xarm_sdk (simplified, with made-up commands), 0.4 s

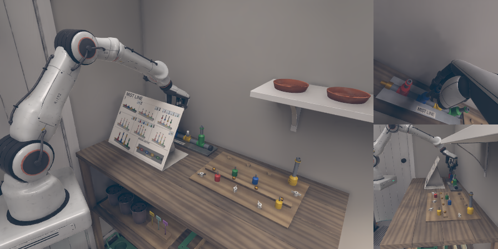R 748 292 152, 0 2 -100, 98 18 0, 5, tips 21 52 176, 34 78 177, 9 78 177, -14 59 80, -31 59 73. Base. Camera 110 -727 639, 52 74 -41, 82 -57 2
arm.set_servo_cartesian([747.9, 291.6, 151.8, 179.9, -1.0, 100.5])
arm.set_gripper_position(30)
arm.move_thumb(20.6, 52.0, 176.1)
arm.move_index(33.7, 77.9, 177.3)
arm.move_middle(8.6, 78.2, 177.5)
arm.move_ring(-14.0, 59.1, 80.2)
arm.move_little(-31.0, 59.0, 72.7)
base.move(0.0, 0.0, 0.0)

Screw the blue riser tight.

arm.set_servo_cartesian([749.2, 293.0, 151.3, 179.9, -0.3, 71.8])
arm.set_gripper_position(0)
arm.move_thumb(23.3, 65.3, 172.2)
arm.move_index(31.8, 71.6, 175.8)
arm.move_middle(8.2, 72.1, 174.8)
arm.move_ring(-15.0, 61.9, 78.8)
arm.move_little(-30.3, 58.7, 72.6)
base.move(-0.1, -0.1, 0.0)
